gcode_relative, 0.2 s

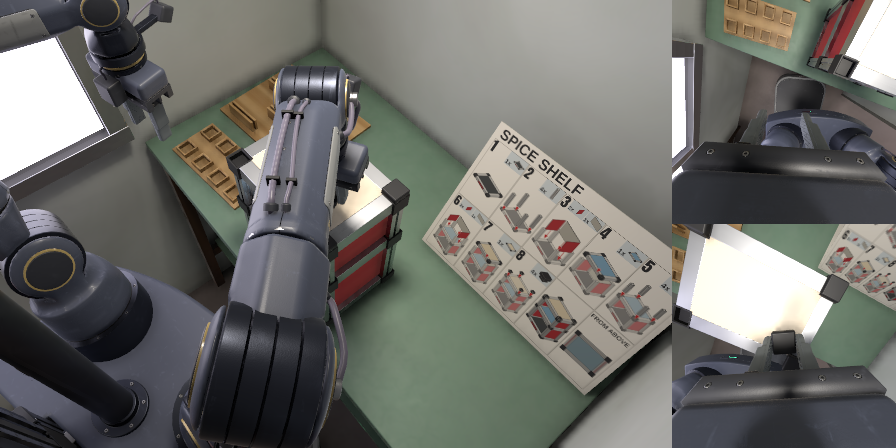R 373 -121 1120, 17 4 -99, 27 -96 1, 32. L 300 169 1145, 0 0 -100, 0 -100 0, 48. Base. Camera 13 -394 1746, 43 31 -85, 59 -81 0

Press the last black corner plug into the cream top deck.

T1 G91 G1 X-0.5 Y25.5 Z-0.5 A0.5 B0.0 C8.6 S0.1
